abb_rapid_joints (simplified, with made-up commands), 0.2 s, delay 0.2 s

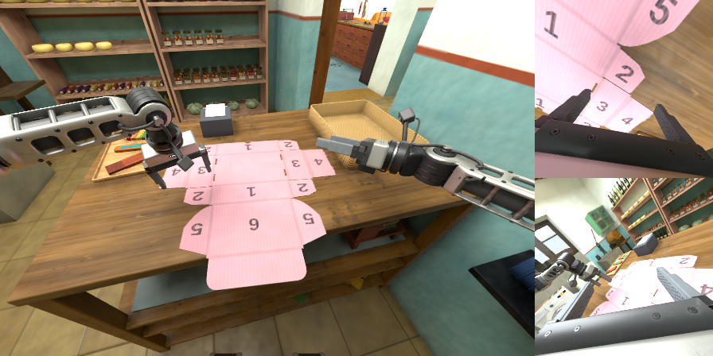R joints 51 62 -63 102 -17 22 -69, 527 -147 166, 53 85 -7, 76 -50 -41, 110. L joints 84 46 -88 96 -105 81 -101, 517 217 67, 22 2 -97, -46 89 -8, 110. Torso joints 328. Base. Head 0 43. Camera 123 0 426, 73 0 -68, 0 -100 0
T_ROB_R: MoveAbsJ [50.8,62.2,-62.9,101.8,-17.5,22.0,-68.7], v10, fine, tool0;
T_ROB_R: g_MoveTo 110.0;
T_ROB_L: MoveAbsJ [84.0,45.5,-87.5,95.8,-105.3,81.5,-101.0], v10, fine, tool0;
T_ROB_L: g_MoveTo 110.0;
Set_torso [328.1];
Set_base [0.0,0.0,0.0];
Set_head [0.0,43.1];

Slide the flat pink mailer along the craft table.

T_ROB_R: MoveAbsJ [62.5,51.8,-72.3,95.4,-43.5,39.8,-82.8], v300, fine, tool0;
Set_head [-0.2,43.0];
